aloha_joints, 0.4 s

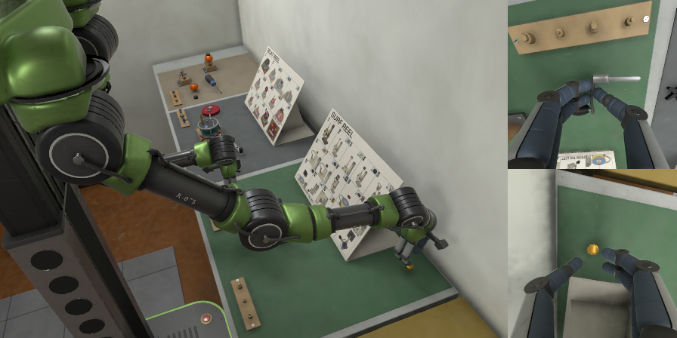R joints 6 38 47 18 -48 151, 750 -261 845, 0 0 -100, -97 -26 0, 28, tips 0 -23 145, 12 22 147, -12 22 147. L joints -17 -16 115 -40 -99 -93, 372 206 838, 1 -1 -100, 23 97 -1, 0, tips 0 9 145, 12 -9 146, -12 -8 147. Torso joints 672. Base. Camera 217 -796 1725, 18 76 -62, 94 -31 -10
[-0.297, -0.274, 2.013, -0.704, -1.727, -1.624, 0.00, 0.000, 0.009, 0.145, 0.012, -0.009, 0.146, -0.012, -0.008, 0.147, 0.100, 0.658, 0.824, 0.318, -0.834, 2.641, 0.22, 0.000, -0.023, 0.145, 0.012, 0.022, 0.147, -0.012, 0.022, 0.147, 0.672, 0.000, 0.000, 0.000]

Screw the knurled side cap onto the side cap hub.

[-0.295, -0.272, 2.043, -0.707, -1.750, -1.646, 0.00, 0.000, 0.001, 0.142, 0.012, -0.002, 0.143, -0.012, -0.001, 0.144, 0.100, 0.658, 0.825, 0.318, -0.836, 2.640, 0.22, 0.000, -0.023, 0.146, 0.012, 0.022, 0.147, -0.012, 0.022, 0.147, 0.661, 0.000, 0.000, 0.000]
